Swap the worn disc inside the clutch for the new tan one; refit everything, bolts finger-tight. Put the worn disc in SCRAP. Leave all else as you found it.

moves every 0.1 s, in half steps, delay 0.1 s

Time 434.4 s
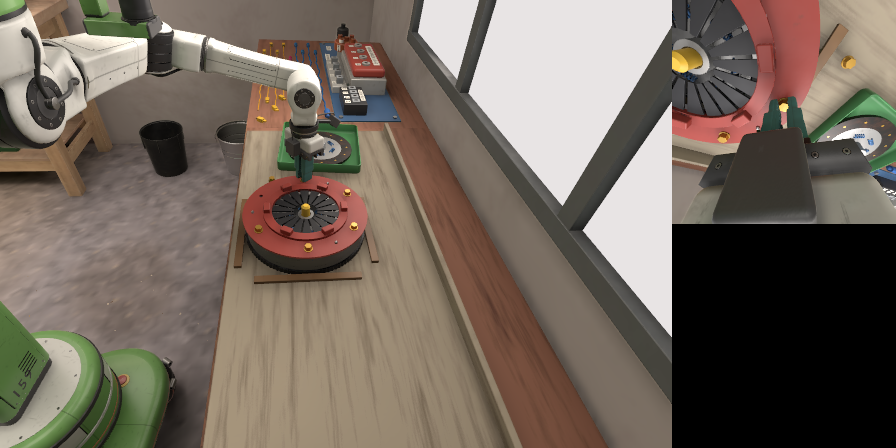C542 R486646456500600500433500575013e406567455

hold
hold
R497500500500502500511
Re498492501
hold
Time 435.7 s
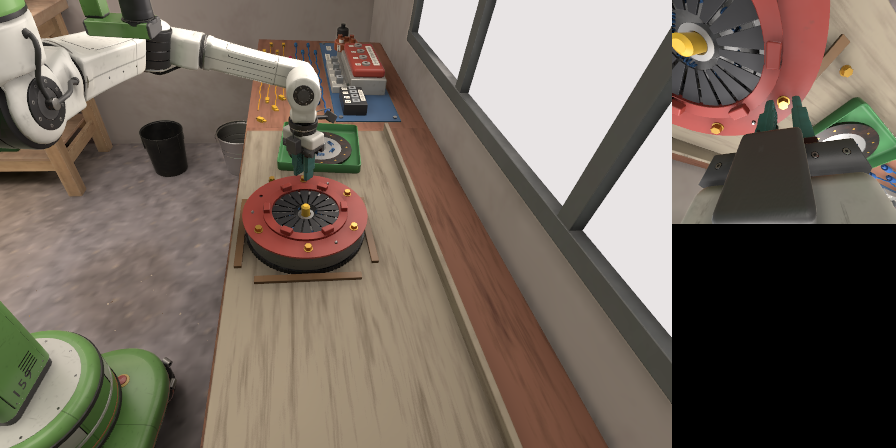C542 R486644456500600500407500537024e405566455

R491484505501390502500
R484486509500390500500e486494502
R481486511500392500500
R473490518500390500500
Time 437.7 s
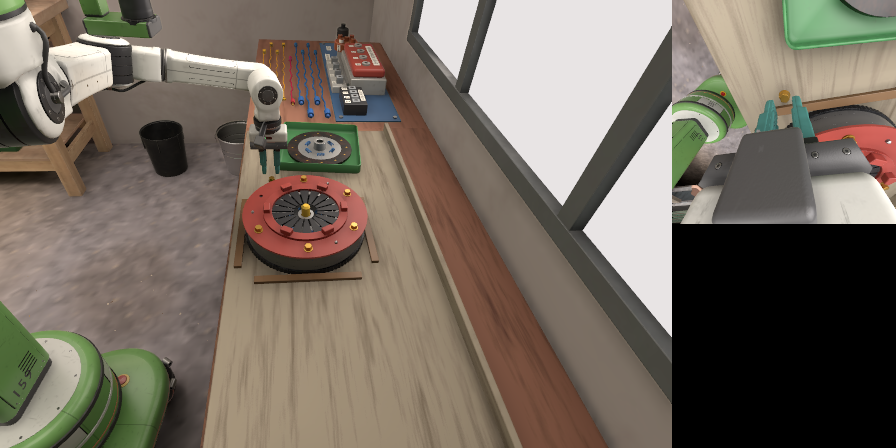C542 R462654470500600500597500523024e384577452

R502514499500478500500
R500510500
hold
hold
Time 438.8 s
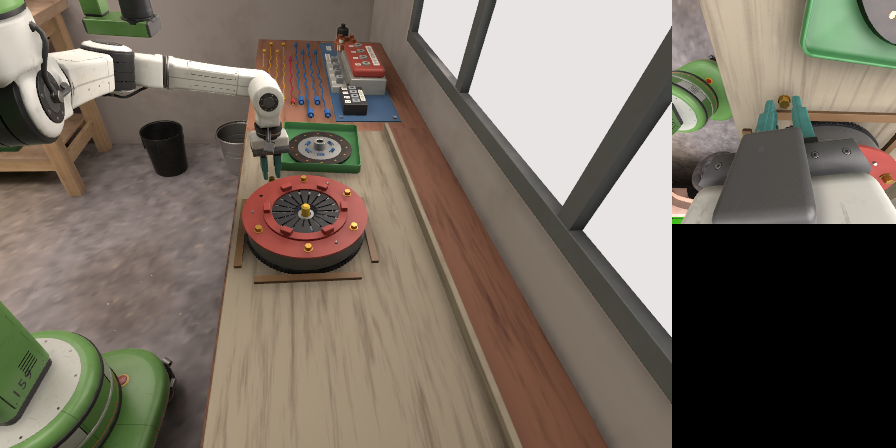C542 R462658470500600500595500532024e384579452

hold
hold
hold
R499500498502500499484
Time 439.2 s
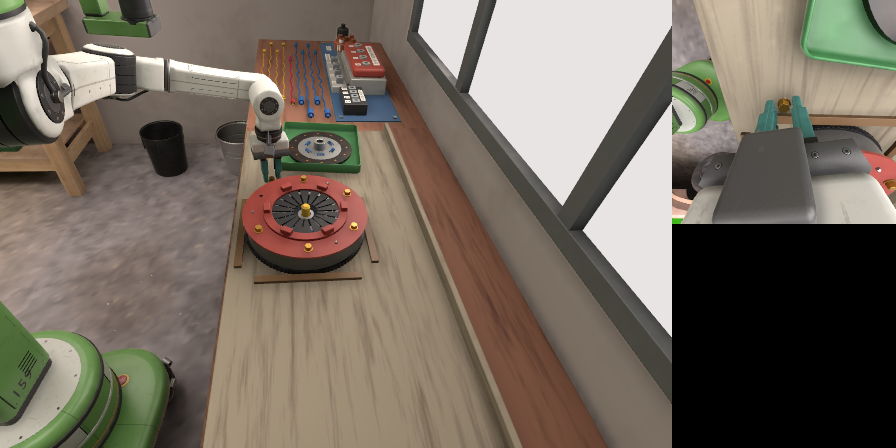C542 R463659470500600500595500532024e385580452

hold
hold
hold
hold
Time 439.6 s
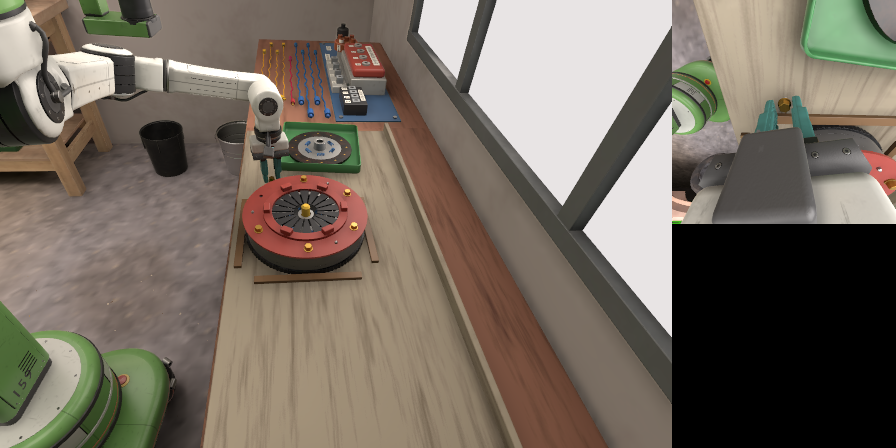C542 R462659470501600500595499532014e384580452

hold
hold
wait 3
R500488500
R500474500
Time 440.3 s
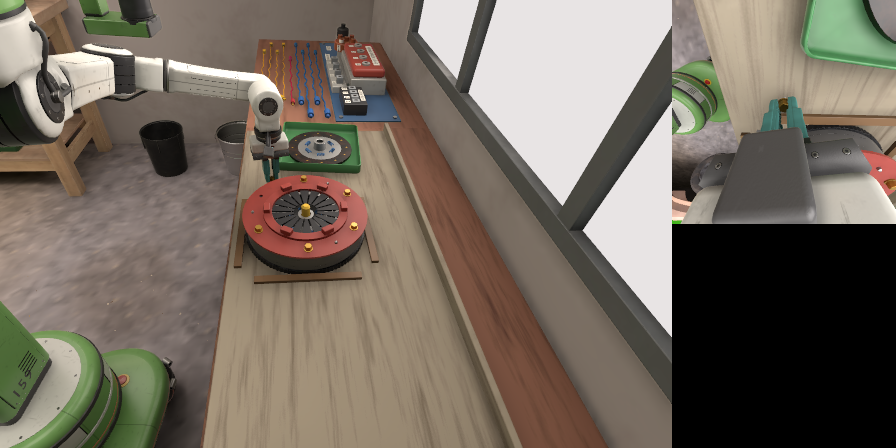C542 R462659470501600500595499532013e384580452

R500456500
R500444500500498500500e496466508
R500436500498492501500e496462508
R499436498498482501500e495464507
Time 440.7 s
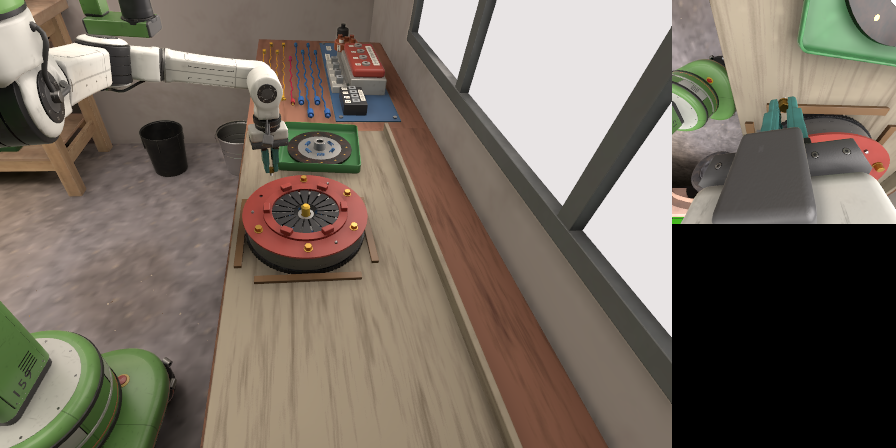C542 R462648470500600500594500534013e383574453

R499438493500468500500
R500442482500460500500
R497462453500456500500
R495484426500454500500e485498497
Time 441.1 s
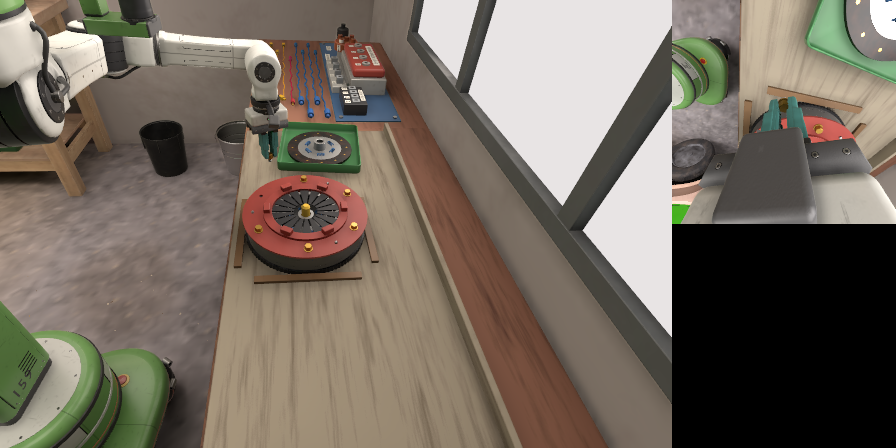C542 R462637465500600500582500558013e381569453

R494496406500454500500e487502498
R494500400500454500500
R494500406498454501500
R494500419498456501500
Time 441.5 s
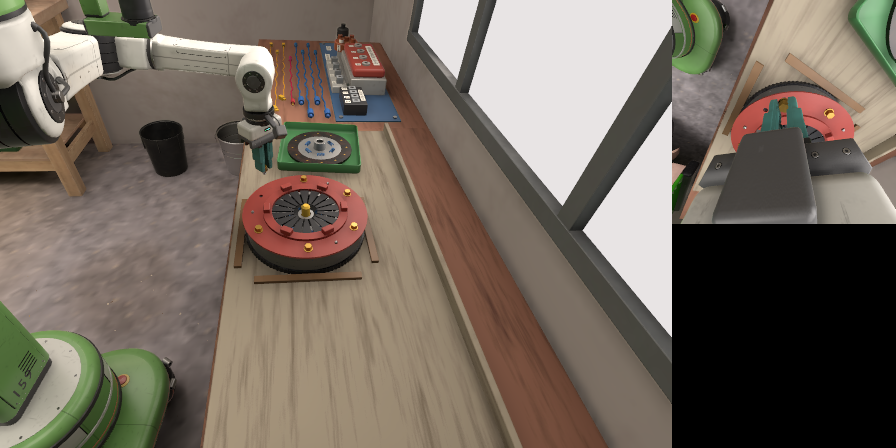C542 R461636444500600501555500584013e379571453

R496508443500464500500
R497516466500474500500
R498520486499486498500
R500520494e503508497
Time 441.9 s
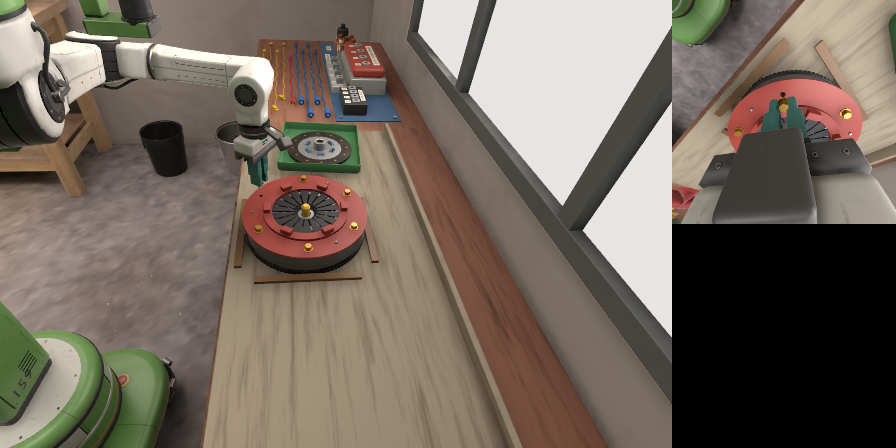C542 R460639437500600500541500591013e379575452

R500512500500498500500
hold
R500500500
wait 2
R500500500
R502504499
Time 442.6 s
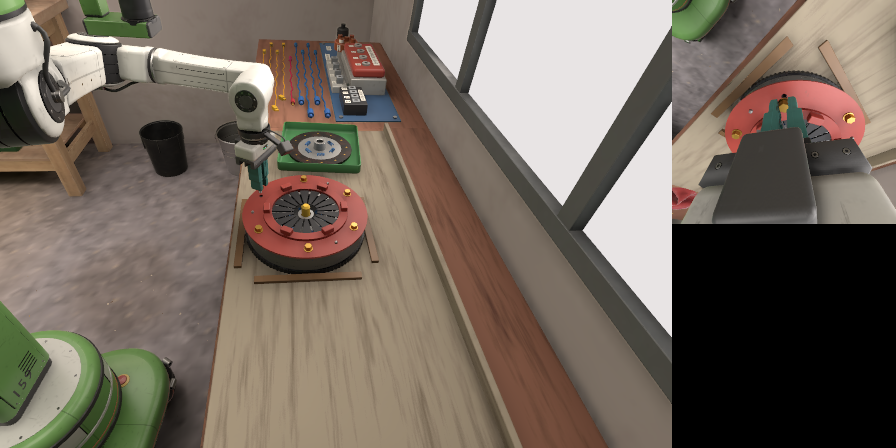C542 R460641437500600500540500591013e379575452

R503508500
R503510500
R500510500
R500510500
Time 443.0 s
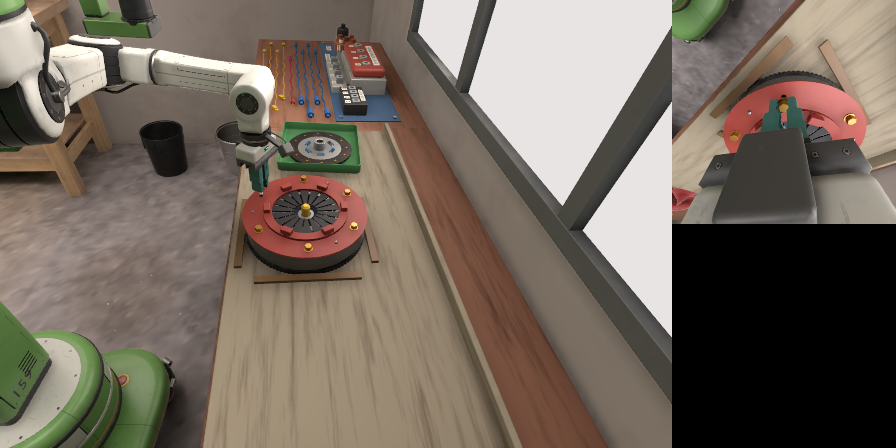C542 R461643437500600500541500591013e380576452

R500510500
R500510500
R499510498
R499508498
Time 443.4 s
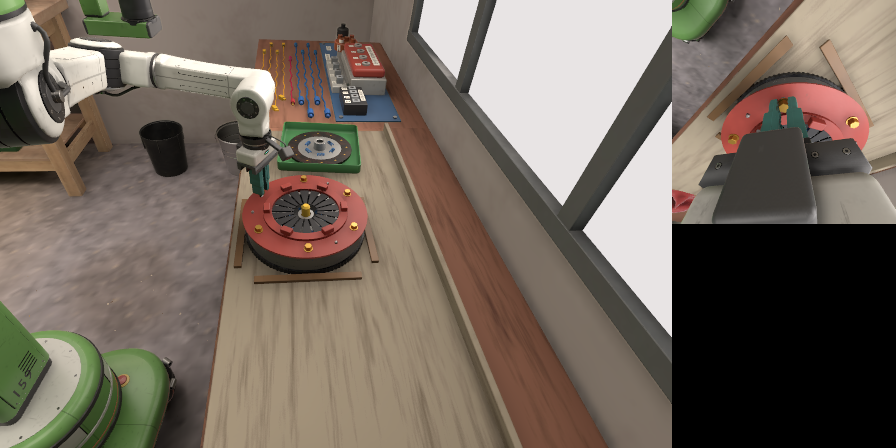C542 R461645437500600500540500591013e380578451

R500506500
hold
hold
R500500500500546500500
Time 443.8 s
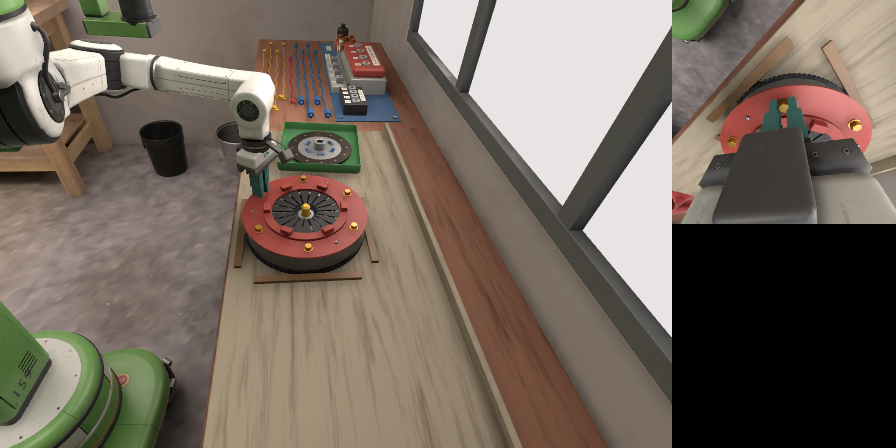C542 R461646437500600500540500591013e380578451

R500500500500592500500e504472507
R500500500500612500500
R500500500500612500500e506468508
R500500500500612500500
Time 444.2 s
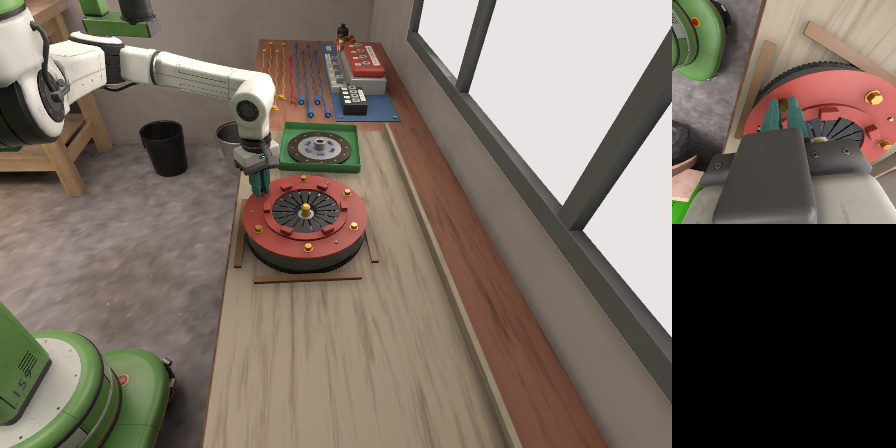C542 R461646437500600500586500551013e381573453

R500500500500614500500
R498500501500614500500e509474505
R498500501500614500500
R498500501501612502500e505472506
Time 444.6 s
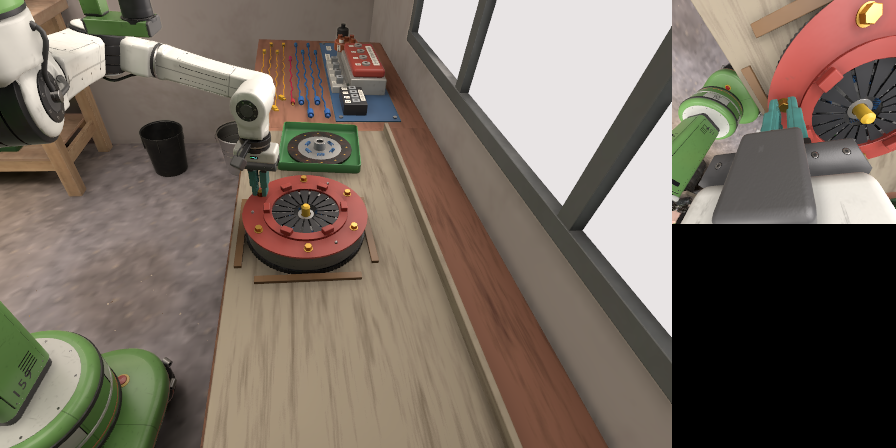C542 R461646437500600500596500472013e382567454

R498500501501612502500
R498500501500614500500e508474504
R498500501500614500500
R498500501501614502500
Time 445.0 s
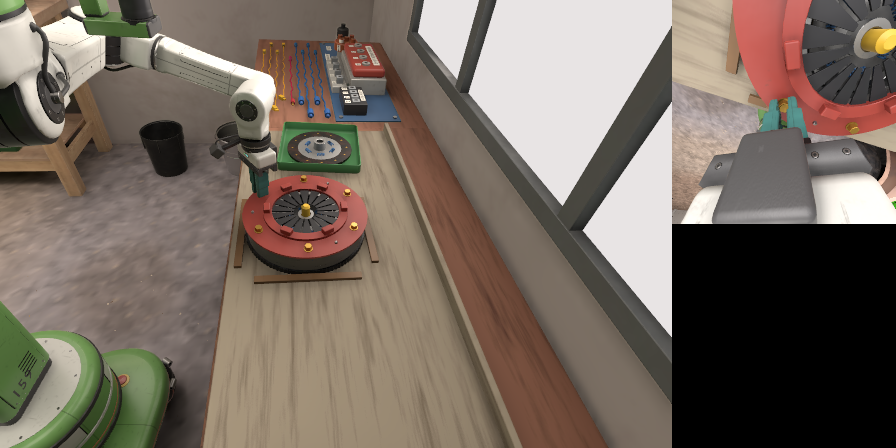C542 R460646437500600500546500411013e383562455

R498500501501612502500e508478504
R498500501500612500500
R498500501500614500500
R500500503503614500500e507482502
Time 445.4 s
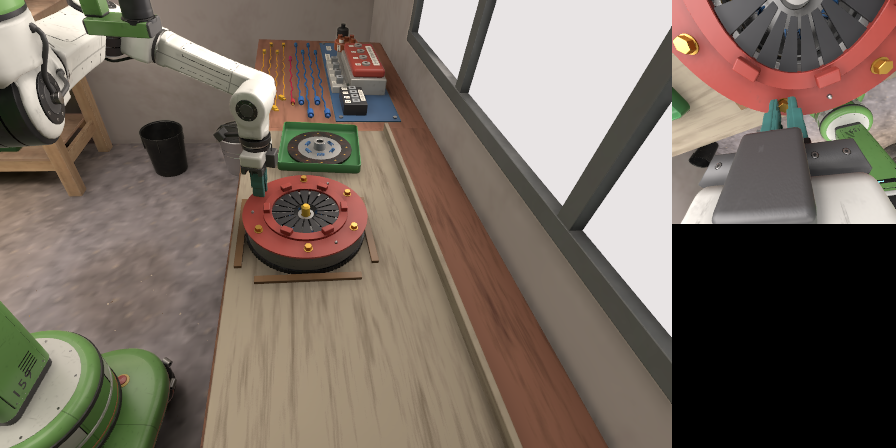C542 R460646437500600500467500406013e385559455

R500500503503614500500
R500500503500614500500
R500500503500614500500e504484502
R500500503502612499500
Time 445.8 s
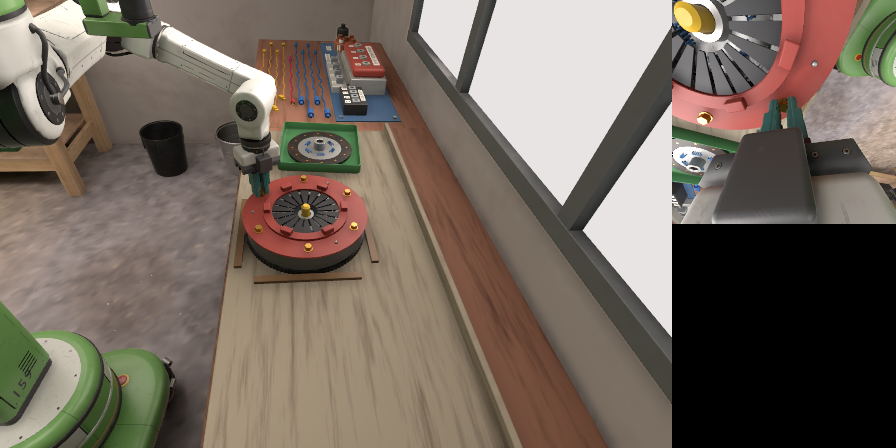C542 R461646437500600500405500470013e386556455

R500500503503612500500
R501500502503614500500e511484501
R501500502500614500500
R501500502500614500500
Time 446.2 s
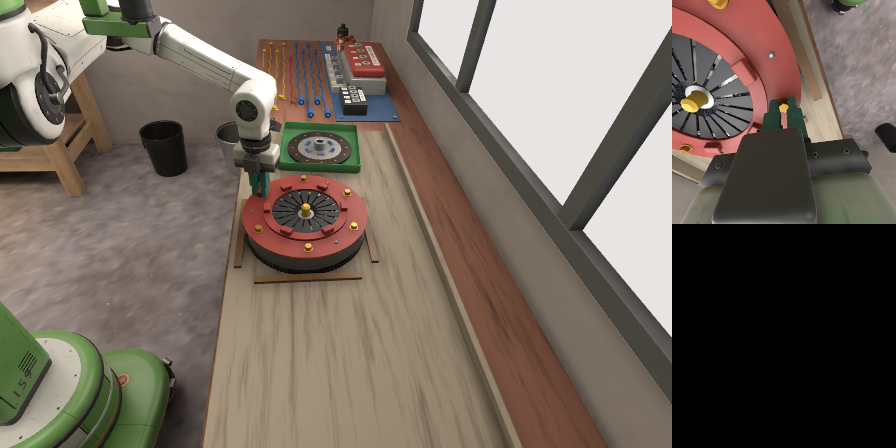C542 R461646437500600500412500548013e388553455

R501500502502614499500e503488500
R501500502502614499500
R500500500500606500510
R500500500500568500500
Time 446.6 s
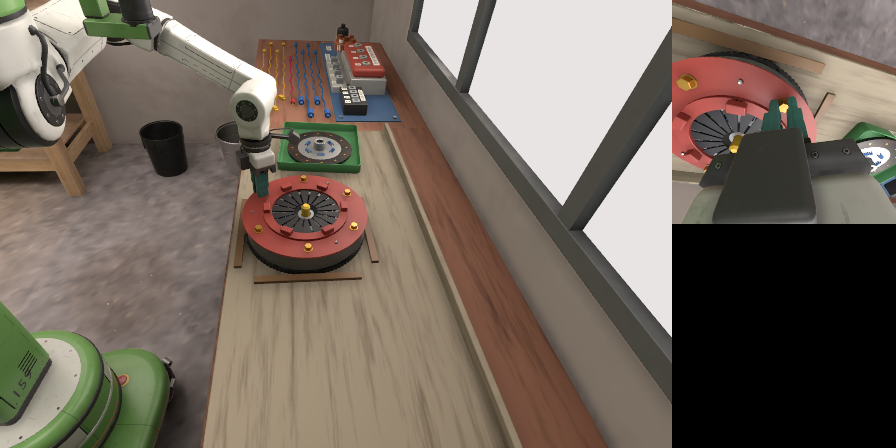C542 R461646437500600500465500594013e388552456

hold
hold
hold
R500498500
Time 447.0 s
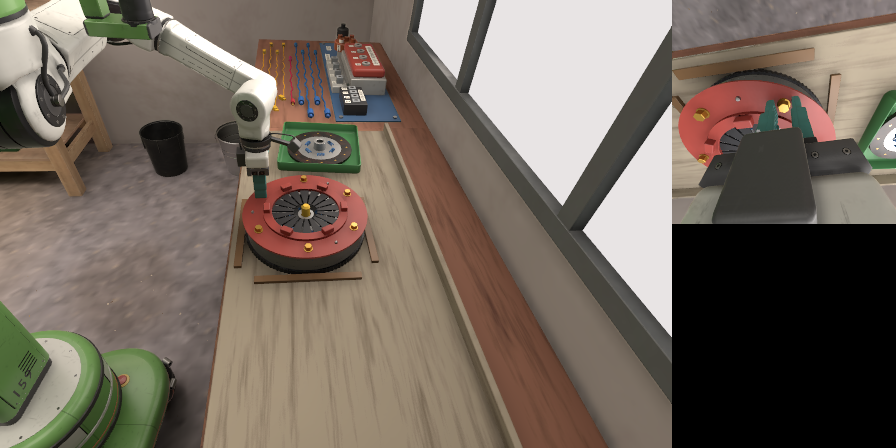C542 R461646437500600500485500599023e388552456

R500498500500492500500
R500498500500456500500e503494500
R499500498500416500500
R497500500500394500500
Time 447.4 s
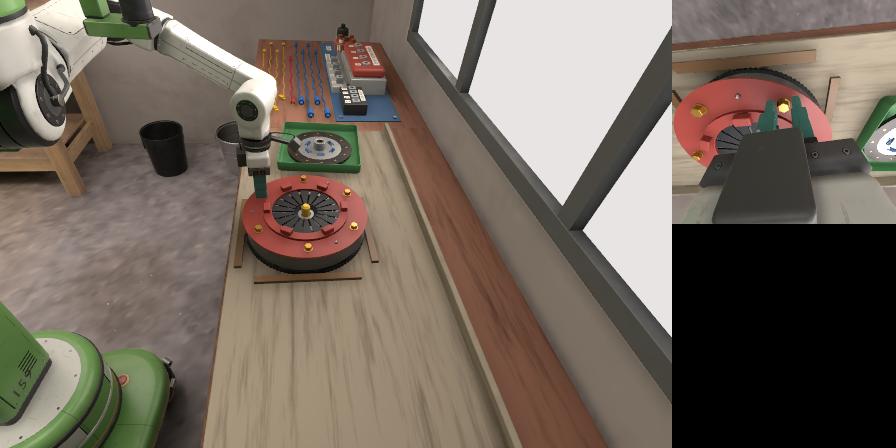C542 R461646437500600500465500594023e388551456

R497500500500388500500
R500498500500388500500e494508500
R502500499500388500500
R500500500501388502500
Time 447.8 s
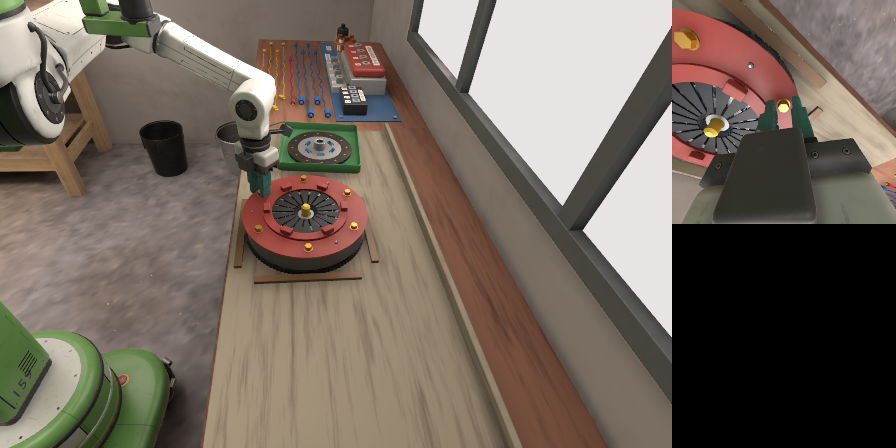C542 R460646437500600500408500540023e387554455

R500500500500388500500e497508500
R500500500500388500500
R499498498500388500500
R499498498500388500500
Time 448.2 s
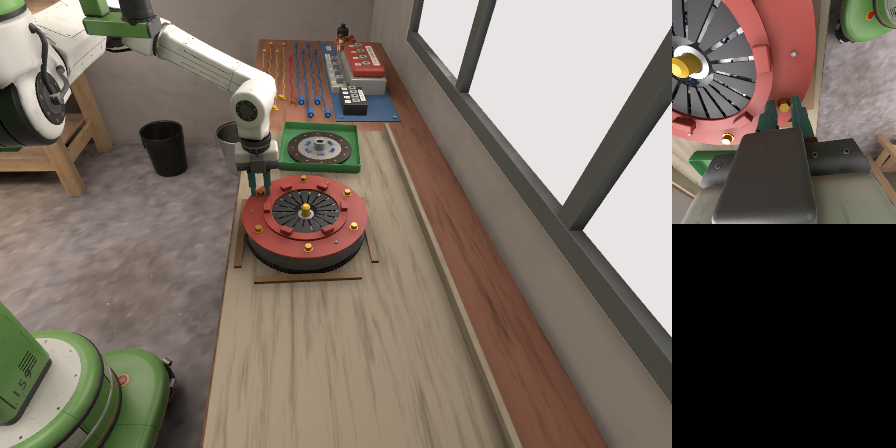C542 R461646437500600500408500461023e386557455

R500500500500388500500e494510500
R500500500500388500500
R500500500500388500500
R500500500500388500500e496518498
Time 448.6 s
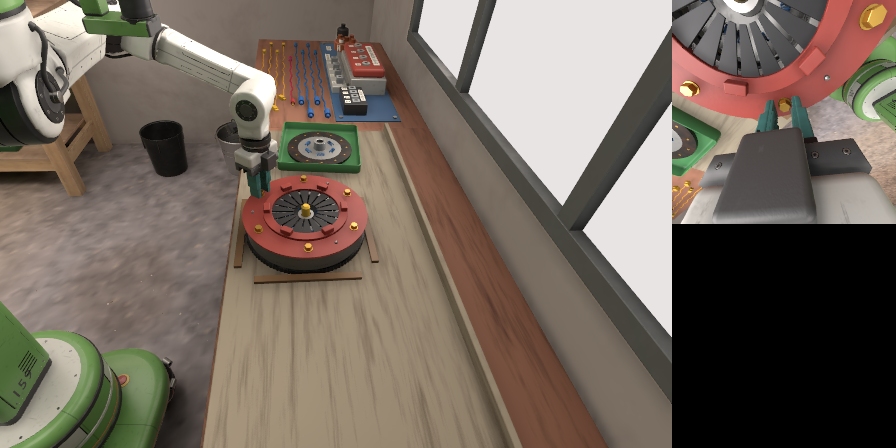C542 R460646437500600500464500407023e384560455

R500500500500388500500
R502498499500388500500e496516498
R500498500500388500500
R498500501500388500500e497516497
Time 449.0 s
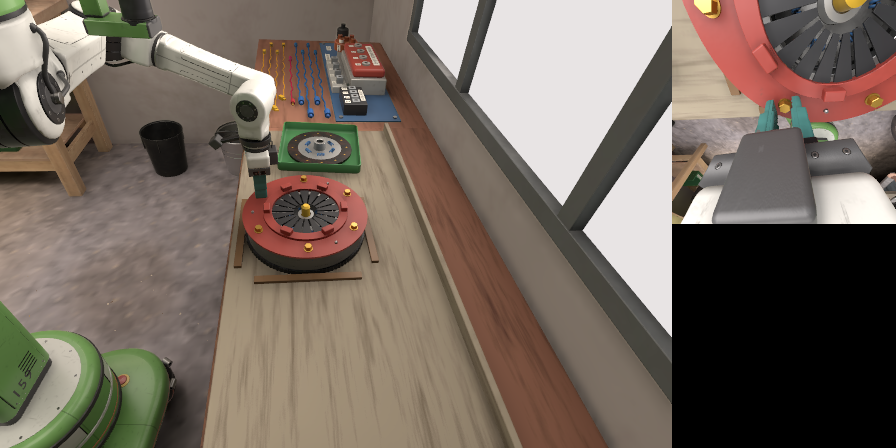C542 R461646437500600500542500409023e383563455

R499500498500388500500
R500498500500390500500
R500500500500390500500e492522496
R500500500500388500500
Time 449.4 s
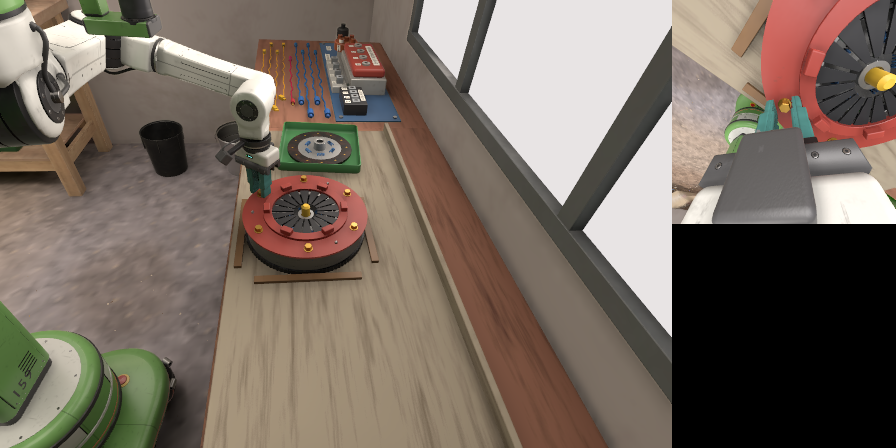C542 R460646437500600500595500467023e382568454

R500498500500388500500e493524495
R499500498500388500500
R500500500502396499500e493520495
R500500497500432500500
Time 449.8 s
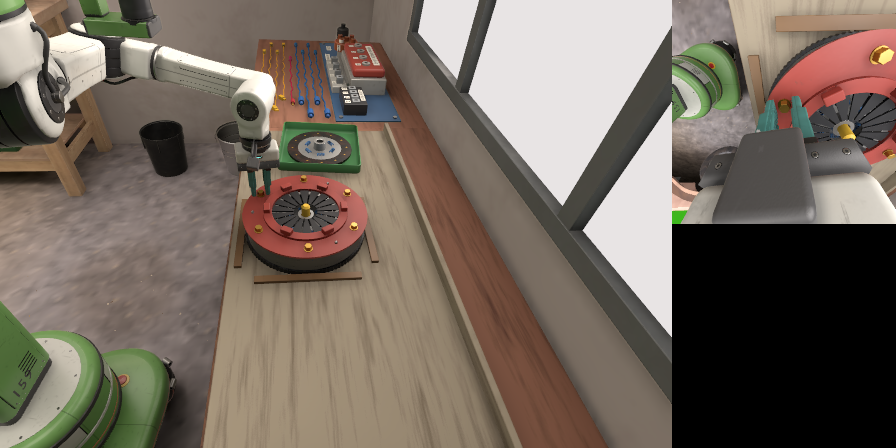C542 R461646437500600500585500553023e381573453

R500498500
R500500500500496500500
hold
hold
